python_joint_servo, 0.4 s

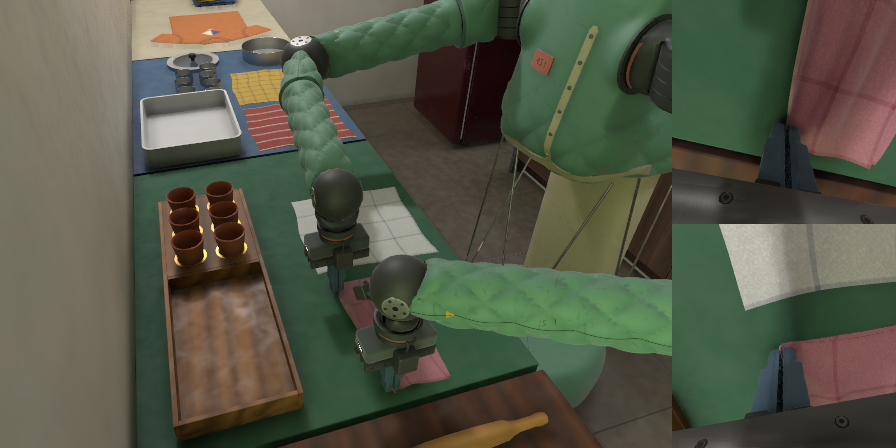R joints 81 15 -92 91 -99 85 -6, 757 128 14, 0 0 -100, -99 13 0, 2. L joints 80 58 -90 101 82 -82 -53, 778 364 14, 1 -1 -100, -99 12 -1, 2. Torso joints 569. Base. Camera 1078 771 709, -35 -71 -61, -90 44 0
right.servo_j([1.412, 0.268, -1.607, 1.593, -1.735, 1.492, -0.105])
right.gripper.move(0.002)
left.servo_j([1.395, 1.004, -1.576, 1.764, 1.440, -1.424, -0.922])
left.gripper.move(0.002)
torso.move(0.569)
base.move(0.000, 0.000, 0.000)

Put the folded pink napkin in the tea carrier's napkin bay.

right.servo_j([1.424, 0.272, -1.599, 1.597, -1.722, 1.504, -0.116])
right.gripper.move(0.000)
left.servo_j([1.404, 1.004, -1.569, 1.767, 1.450, -1.446, -0.918])
left.gripper.move(0.003)
